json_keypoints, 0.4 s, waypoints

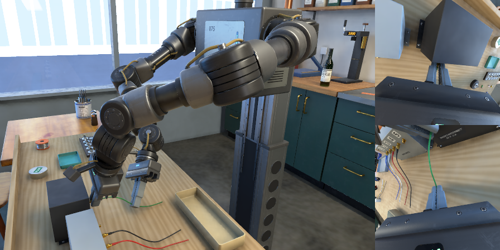R 530 154 26, 51 55 -66, 31 -83 -46, 1. L 639 153 75, 19 -39 -90, -4 -92 39, 7. Base. Camera 758 802 512, -49 -80 -34, -86 52 2
{"right": {"points": [469.1, 88.0, 105.3, 526.7, 162.8, 30.5, 533.2, 145.2, 20.8]}, "left": {"points": [616.0, 199.0, 183.3, 638.4, 140.2, 80.2, 639.4, 165.5, 69.6]}, "base": [0.0, 0.0, 0.000]}

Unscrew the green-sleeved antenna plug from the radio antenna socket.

{"right": {"points": [469.1, 86.3, 105.2, 527.0, 160.8, 30.3, 533.1, 144.1, 21.1]}, "left": {"points": [616.0, 244.6, 147.9, 636.2, 147.2, 80.1, 636.8, 160.3, 64.5]}, "base": [-0.1, 0.0, 0.000]}
